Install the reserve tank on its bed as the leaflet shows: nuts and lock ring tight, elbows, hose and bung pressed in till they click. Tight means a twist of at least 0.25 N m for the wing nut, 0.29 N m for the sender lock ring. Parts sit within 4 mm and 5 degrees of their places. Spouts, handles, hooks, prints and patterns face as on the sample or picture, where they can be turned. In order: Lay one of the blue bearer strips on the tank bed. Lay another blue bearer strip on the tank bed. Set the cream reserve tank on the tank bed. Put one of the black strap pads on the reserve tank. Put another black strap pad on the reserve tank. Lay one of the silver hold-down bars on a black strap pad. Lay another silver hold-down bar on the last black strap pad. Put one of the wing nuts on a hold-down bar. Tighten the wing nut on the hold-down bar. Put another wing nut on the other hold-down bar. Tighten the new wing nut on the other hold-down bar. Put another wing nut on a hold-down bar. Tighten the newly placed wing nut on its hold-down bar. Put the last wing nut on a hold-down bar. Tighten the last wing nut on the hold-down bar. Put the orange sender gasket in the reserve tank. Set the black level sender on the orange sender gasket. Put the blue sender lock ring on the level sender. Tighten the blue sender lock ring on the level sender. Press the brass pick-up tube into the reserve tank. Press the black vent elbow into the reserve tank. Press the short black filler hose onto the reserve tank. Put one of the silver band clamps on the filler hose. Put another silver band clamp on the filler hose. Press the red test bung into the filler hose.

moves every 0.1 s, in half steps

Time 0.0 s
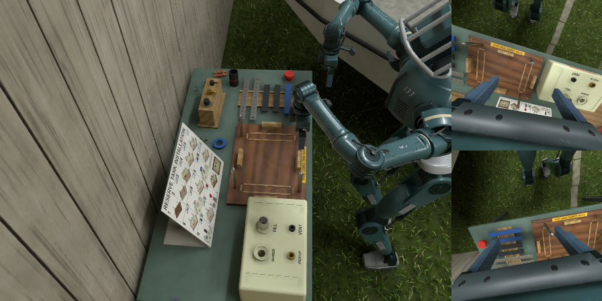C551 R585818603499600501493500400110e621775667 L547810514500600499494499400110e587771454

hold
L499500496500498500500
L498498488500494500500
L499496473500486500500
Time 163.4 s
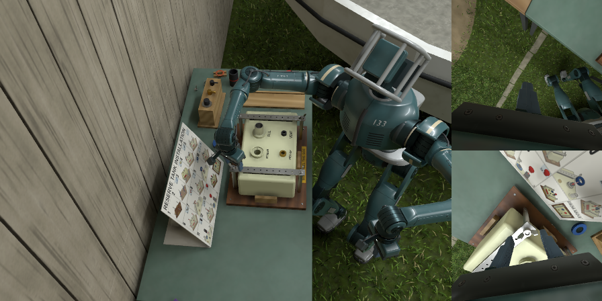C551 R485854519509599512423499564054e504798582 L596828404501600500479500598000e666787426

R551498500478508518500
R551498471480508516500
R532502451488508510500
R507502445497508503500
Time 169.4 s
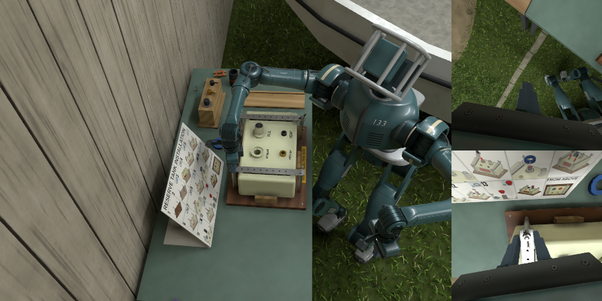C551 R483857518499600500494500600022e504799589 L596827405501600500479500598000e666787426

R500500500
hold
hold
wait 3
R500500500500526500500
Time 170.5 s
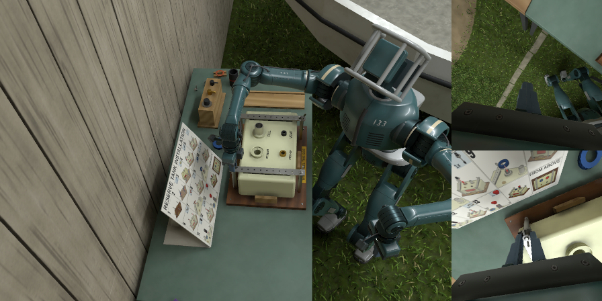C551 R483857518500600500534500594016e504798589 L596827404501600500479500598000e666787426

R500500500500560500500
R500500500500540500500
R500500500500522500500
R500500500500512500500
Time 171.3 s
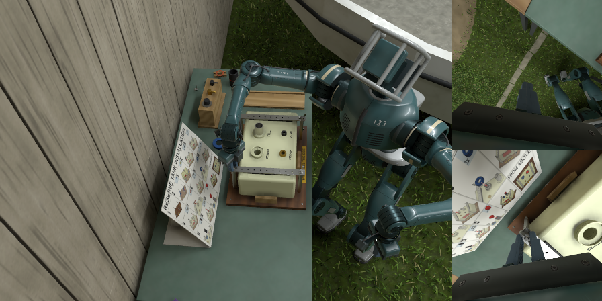C551 R483857517500600500566500575015e504798589 L596827404501600500479500598000e666787426

R500500500500508500500
R500500500500508500500
hold
R500500500500506500500
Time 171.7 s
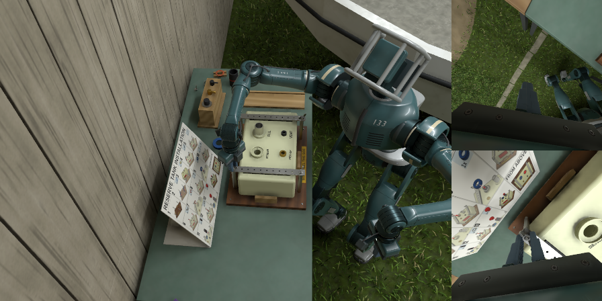C551 R483857517500600500568500573015e504798589 L596827404501600500479500598000e666787426

R500500500500508500500
hold
hold
R500500500500502500519
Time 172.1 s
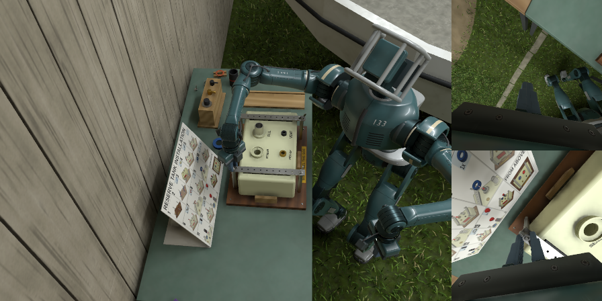C551 R483857517500600500570500571015e504798589 L596827404501600500479500598000e666787426

hold
hold
hold
R500498500
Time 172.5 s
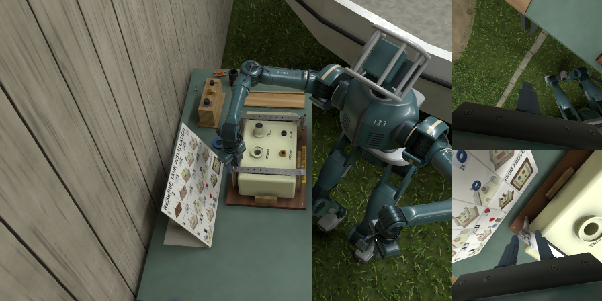C551 R483857517500600500571500571034e504798589 L596827404501600500479500598000e666787426

R500490500
R500478503
R498462504
R495450509501498502524
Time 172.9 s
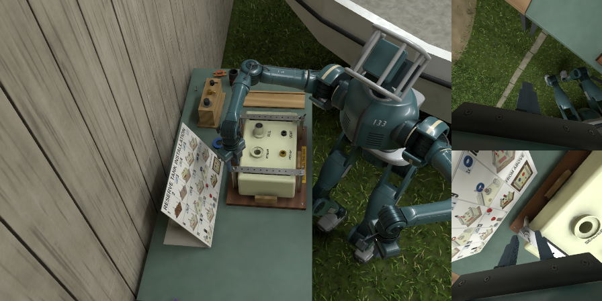C551 R482852518500600500571500571034e505796590 L596827404501600500479500598000e666787426

R489452522504492502500e506476511
R482462538505488503500
R473484555505482506500
R466506569506476508500
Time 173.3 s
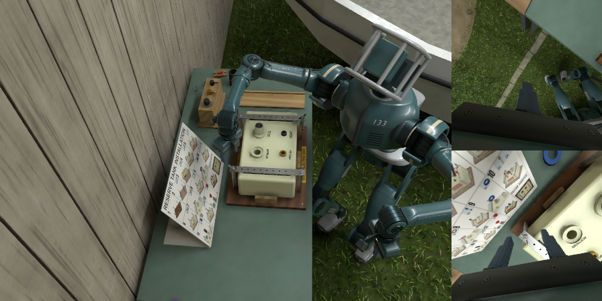C551 R479844526496600503564500577058e506793595 L596828404501600500479500598000e666787426

R461520575508474509500
R461522575508474509500
R464520570505476509500
R468518559503480507500
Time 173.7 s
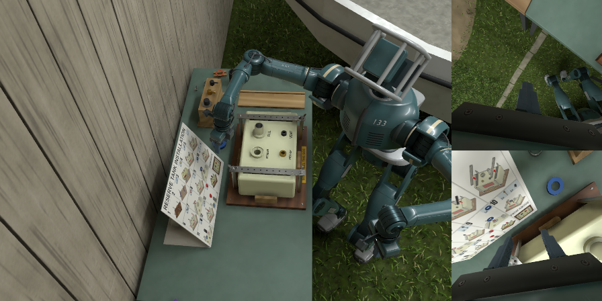C551 R471849541489599506549500587058e508797606 L596827404501600500479500598000e666787426

R478514543505486506500
R486508527504490505500
R494504512
hold
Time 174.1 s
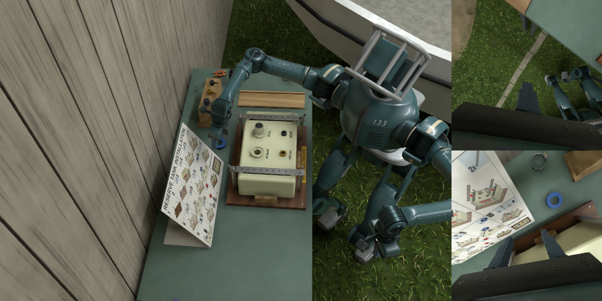C551 R467851548485599507541500591058e509799611 L596827404501600500479500598000e666787426

R500500500
hold
hold
B496496496
B489489489
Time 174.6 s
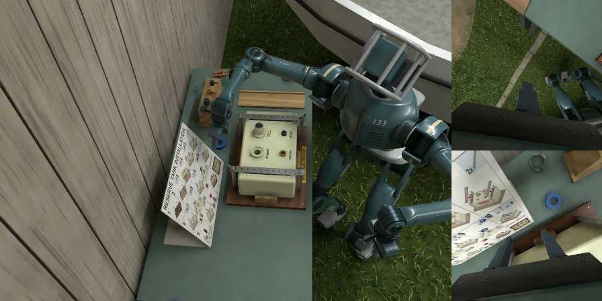C551 R467851550485599507542500591058e509799612 L595828406501600500479500598000e666787426

B480481481
B474475475
B469471471
B467469469
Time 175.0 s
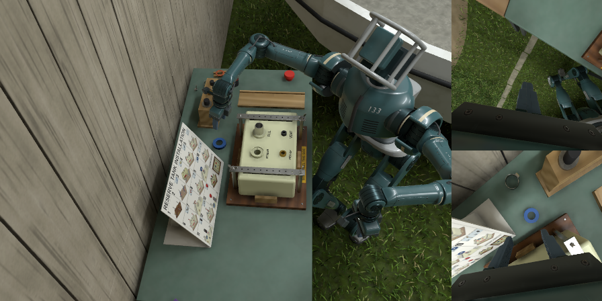C551 R469851579486599508549500587058e515799634 L585828425501600500487500599000e658787438

B467469469
B470471472
B475476476
B482482482
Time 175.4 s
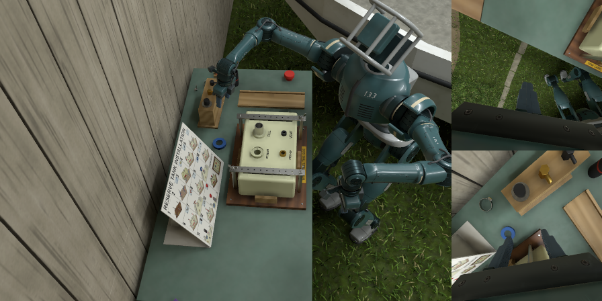C551 R473851609487599509556500583058e524799662 L577827446501600500495500600000e650787454

B489489489
hold
hold
hold
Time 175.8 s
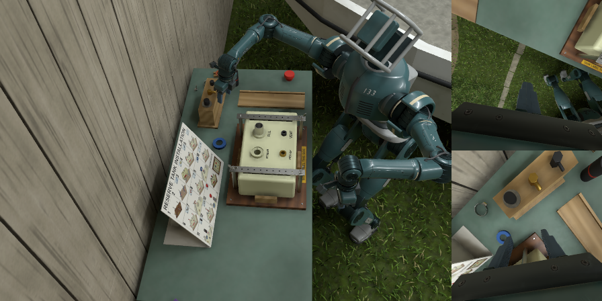C551 R474851613487599509557500582058e526799668 L576828449501600500496500600000e648787458

hold
hold
hold
hold
R493502511500498500500
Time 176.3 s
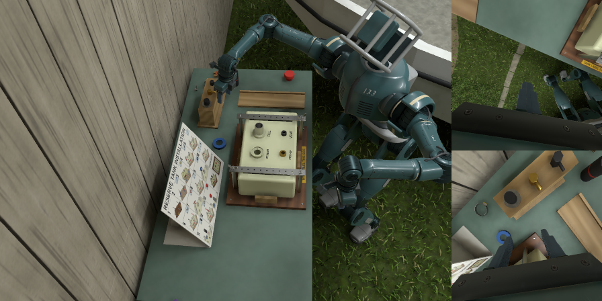C551 R474851613487599509557500582058e526799667 L576827449501600500496500600000e648787458

R486502524501496502500
R473506543503494503500
R462508559503490503500
R453510576501488504500
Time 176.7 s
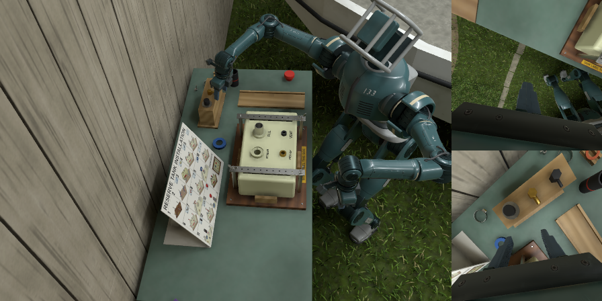C551 R469852621485598510553500585058e528801671 L576827449501600500496500600000e648787458

R445510588502486506500
R443510592503484507500
R442510591503484507500
R444510589504486505500
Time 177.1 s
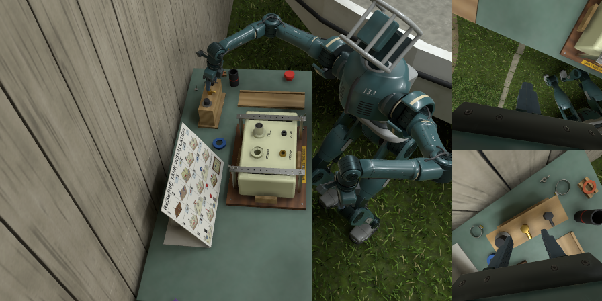C551 R457854640480597509543500590058e531804675 L576827449501600500496500600000e648787458

R444512589504486505500
R444518586503486507500e500502500
R447526584503486507500e496502495
R454540573502486506500e492508491
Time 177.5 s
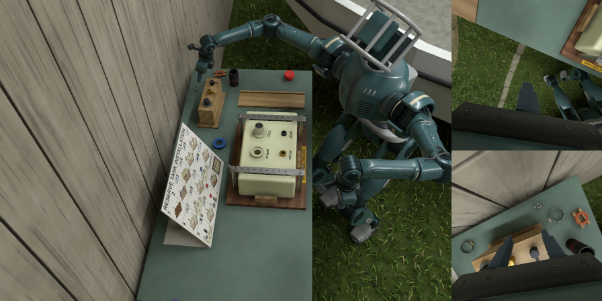C551 R445858659475596509534500594058e530805675 L576827449501600500496500600000e648787458

R459558564501488504500e487516484
R464574555501490504500e482520478
R468584546501492504500
R475580539501494504500
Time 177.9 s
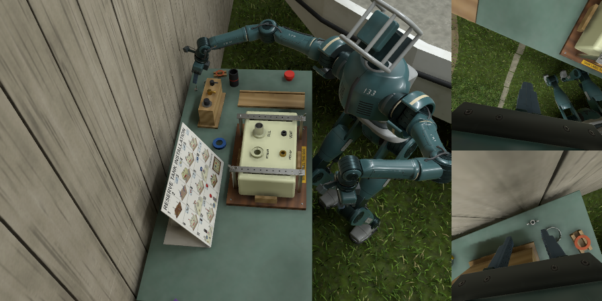C551 R437873671472596507526500596058e527810670 L576827449501600500496500600000e648787458

R478570530501494504500
R486550521
R492532512
R498516504
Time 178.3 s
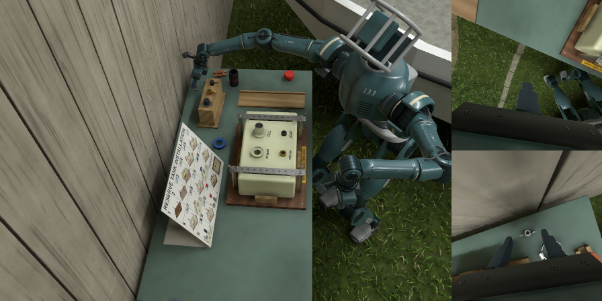C551 R434884676470595507524500597058e523816664 L576827449501600500496500600000e648787458

R500506500
hold
hold
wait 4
R497506500500498500500
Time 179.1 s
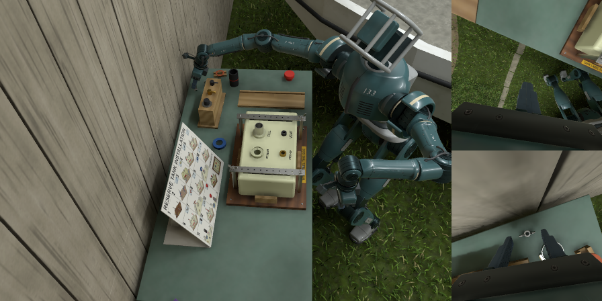C551 R434885676470595507524500597058e523816664 L576827449501600500496500600000e648787458

R497512500500494500500
R499522498500492500500
R497528500500494500500
R497530500500496500500
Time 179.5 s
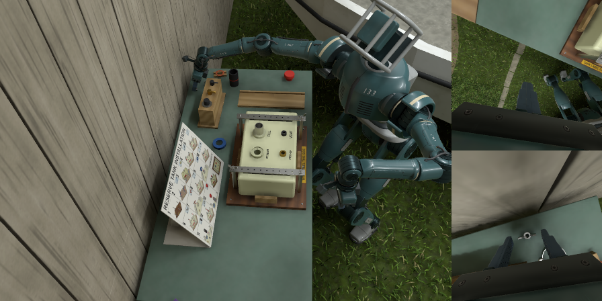C551 R433889676470595506519500598058e522820662 L576827449501600500496500600000e648787458

R499526498
R501516502
R500508500
hold
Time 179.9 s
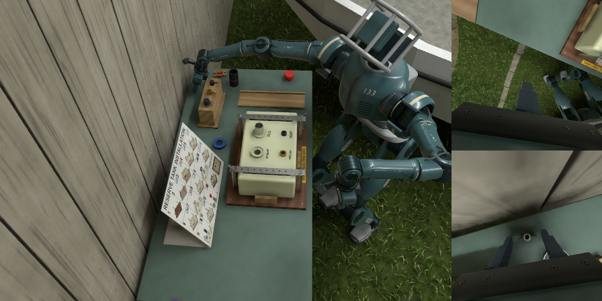C551 R433893676469595505518501598058e521822659 L576827449501600500496500600000e648787458

hold
hold
R500500500500500500460
R500500500500500500460
R500500500500500500460
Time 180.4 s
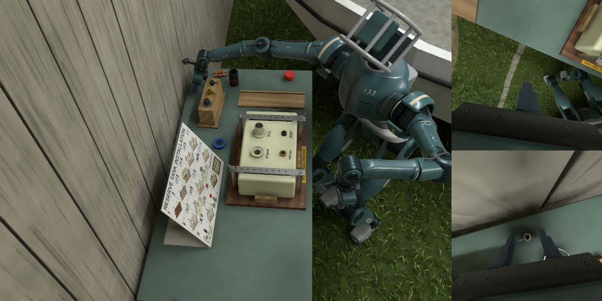C551 R433893676469595505519500598045e521823659 L576827449501600500496500600000e648787458

R500500500500500500460
R500500500500500500490
R500500500500500500490
R500500500500500500490
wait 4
R500488500
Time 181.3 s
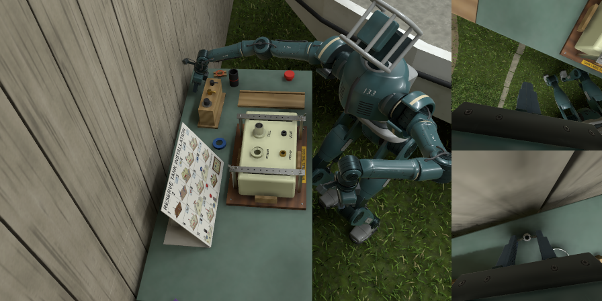C551 R433893676469595505519500598039e521823659 L576827449501600500496500600000e648787458

R500474500
R503450500
R503432495500498500500
R510416487500494500500
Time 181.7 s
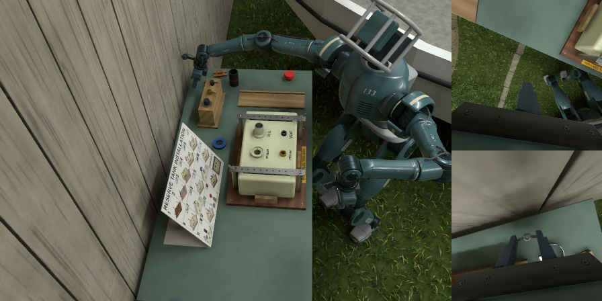C551 R433883676469595505518500598039e523816665 L576827449501600500496500600000e648787458

R517410476500488500500
R525410461500482500500
R534416450499478498500
R539426440499474498500
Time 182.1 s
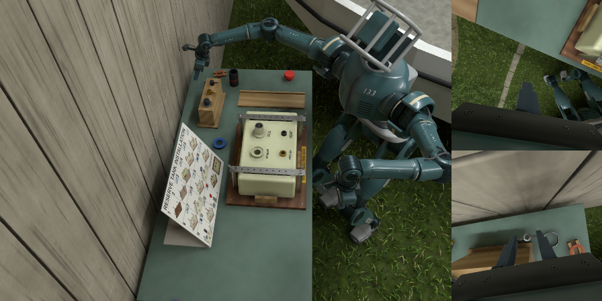C551 R439865668469595502506500600039e530808675 L576827449501600500496500600000e648787458

R544434434500470500500
R549448427500466500500
R552462422499464498500
R556476419499464498500
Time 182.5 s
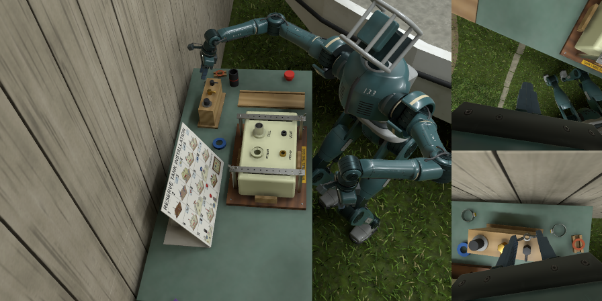C551 R449853653469595495482500598039e536807682 L576827449501600500496500600000e648787458

R557486418499462498500
R557490418499462498500
R556492416499462498500
R557494418499462498500
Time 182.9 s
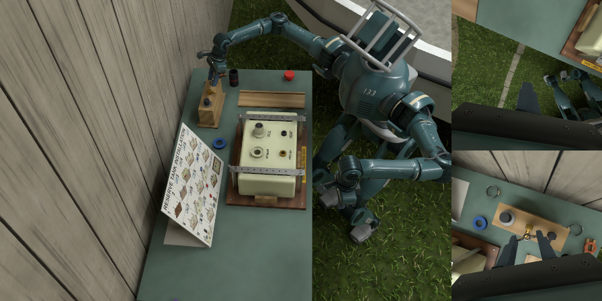C551 R461850636471595486456500590039e539808684 L576827449501600500496500600000e648787458

R557494418499462498500
R559492417500462500500e497490493
R559492417500462500500e488488489
R557492418499464498500e486490486
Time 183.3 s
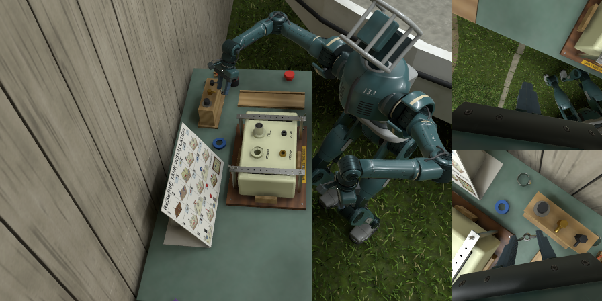C551 R473848618476595479433499574039e538807683 L576827449501600500496500600000e648787458

R558494419499464498500e483490483
R558492419500462500500e482482478
R558492419500462500500e479480474
R552492430500466500500e479486474
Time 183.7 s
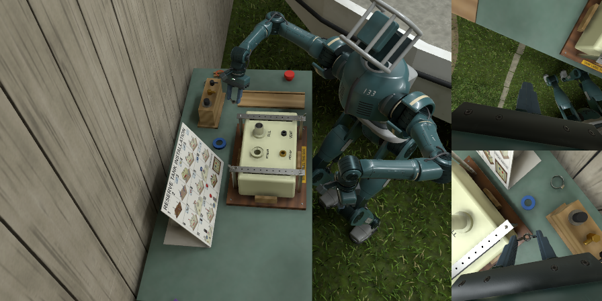C551 R486847601483595474415499552039e534804679 L576828449501600500496500600000e648788458

R545494441499472498500
R532498456499480498500
R520498471500488500500
R510500487500494500500
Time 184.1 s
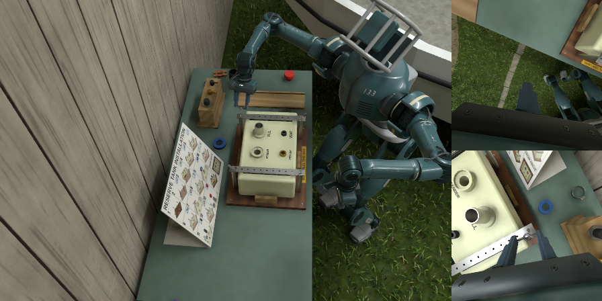C551 R493846591487595472408499538039e530802675 L576827449501600500496500600000e648787458

hold
hold
hold
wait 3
R497502500
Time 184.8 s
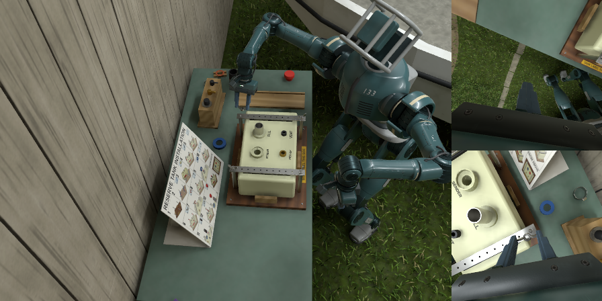C551 R494846590488595471407499538039e530802674 L576827449501600500496500600000e648787458

R493506498
R489514496
R489520496
R492520496
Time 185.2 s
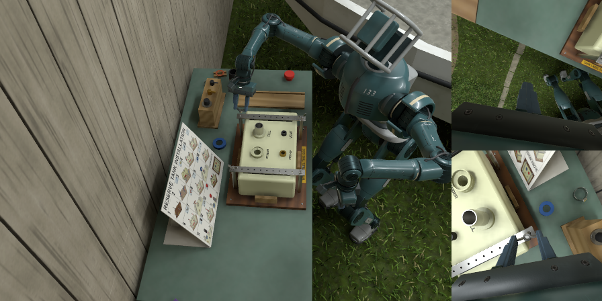C551 R492849590488595471407500538039e530802673 L576827449501600500496500600000e648787458

R493518498
R496516498
R500516500
R501512502
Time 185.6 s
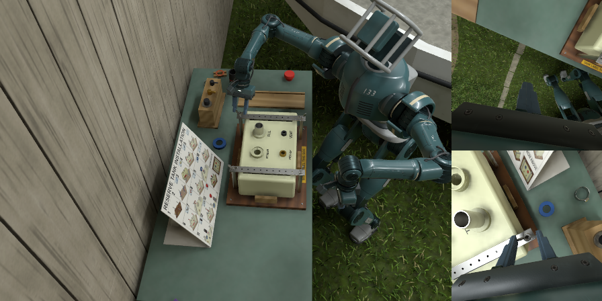C551 R491852589488595471407499538039e529803673 L576827449501600500496500600000e648787458

R500508500
hold
hold
R498500501500516500500
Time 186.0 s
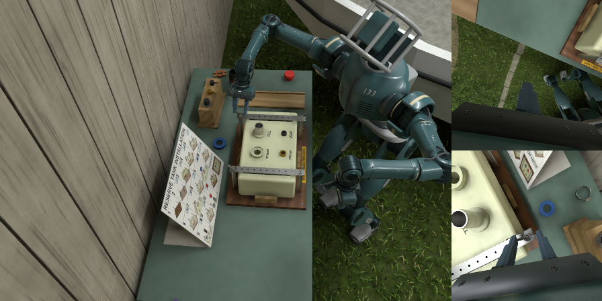C551 R491853589488595471407499537039e529803673 L576827449501600500496500600000e648787458

R498500501500532500500
R498500501500538500500
R498500501500538500500
R498500501500538500500
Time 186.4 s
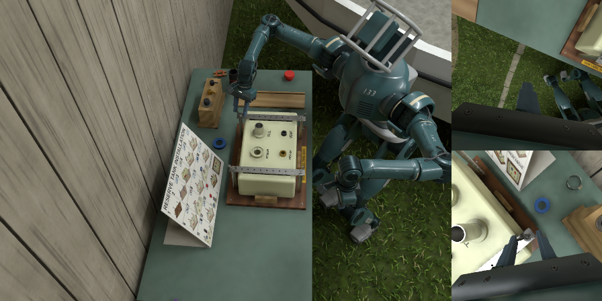C551 R491853589481595475420500560039e529803673 L576827449501600500496500600000e648787458

R498500501500538500500
R498500501500538500500e495488491
R498500501500536500515
R498500501500522500500
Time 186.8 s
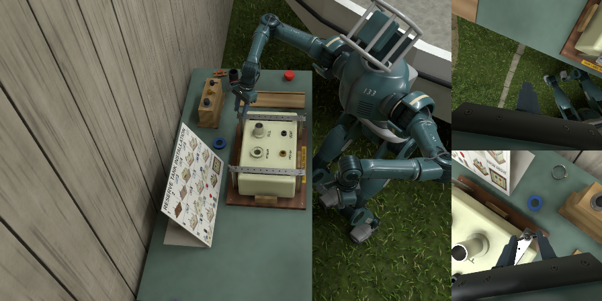C551 R491853590475595481439500579041e528801671 L576827449501600500496500600000e648787458

hold
hold
R506500501502500499500
R525502508507502489500
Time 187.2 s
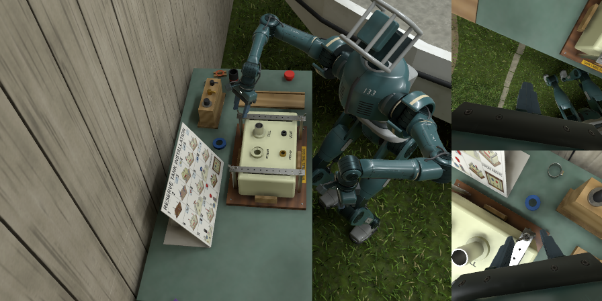C551 R491853590475595482442500581054e528801671 L576827449501600500496500600000e648787458

R546502509515504480500
R550502485518506475500
R541500459517508473500
R519502444515510477500
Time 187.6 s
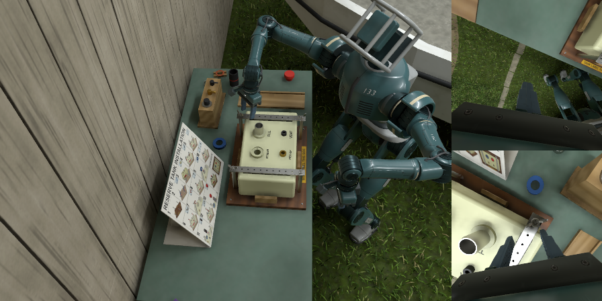C551 R500853587490599494445500584054e523798663 L576827449501600500496500600000e648787458

R494502445513508482500
R470502457506508488500e478486435
R455500472502508496500
R446500497498508501500
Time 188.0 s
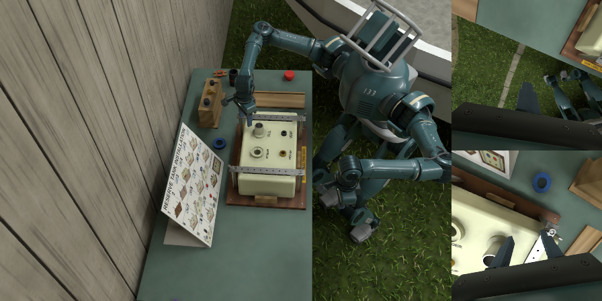C551 R496854578500600501451499587054e518795649 L576827449501600500496500600000e648787458

R451500519498508501500
R471500541498508501500
R497500551501508502500
R521500545501508502500
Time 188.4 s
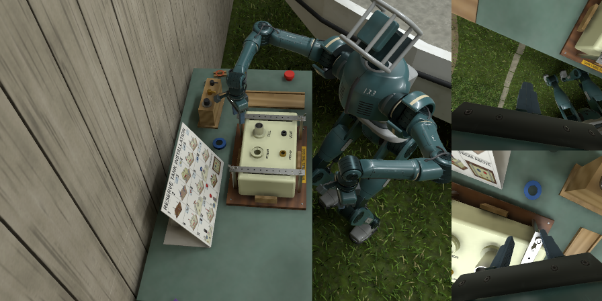C551 R490854584500600500456500590053e520796653 L576827449501600500496500600000e648787458

R539500530500508500500
R551500505500508500500
R549500481500508500500
R526500459500508500500
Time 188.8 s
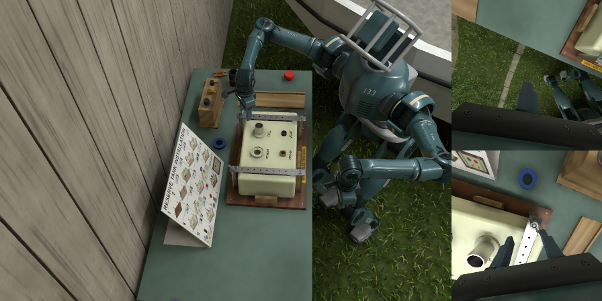C551 R499854586499600500462500592054e521797658 L576827449501600500496500600000e648787458

R499502447502508499500
R474502452500508500500e484488449
R458500467499508498500e489490458
R447500494498508501500
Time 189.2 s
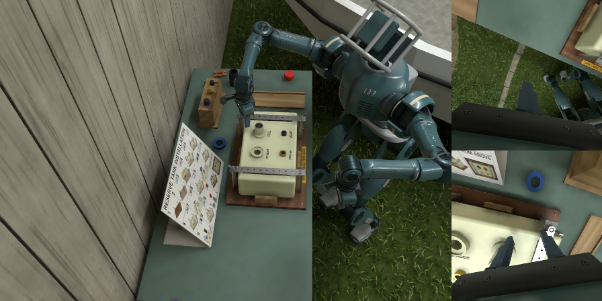C551 R495854577500600501468499595054e518795648 L576827449501600500496500600000e648787458

R447500517498508501500
R469502538500506500500
R495500551500506500500
R519502546501508502500
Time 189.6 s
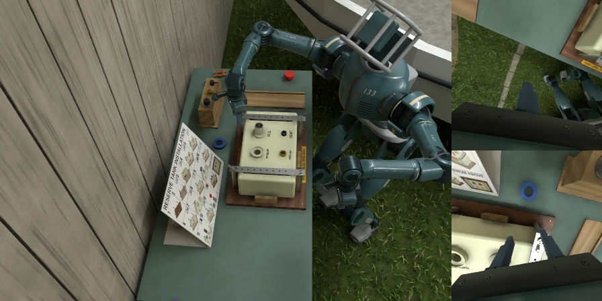C551 R488854583500600500473500596053e519796652 L576828449501600500496500600000e648787458

R538502531500508500500
R549500507502508499500
R549500484502508499500
R528500462500508500500
